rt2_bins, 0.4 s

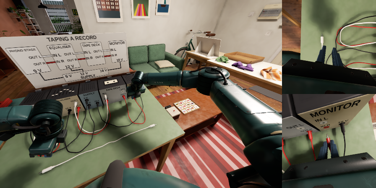R 618 -81 57, 42 9 -90, 20 -98 -1, 11. L 338 287 86, -2 43 -90, 100 2 -1, 21. Base. Camera 113 -19 479, 77 -17 -62, -22 -98 0

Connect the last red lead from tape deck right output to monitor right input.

0 136 130 120 128 128 128 254 102 155 97 128 127 171 207 128 128 128
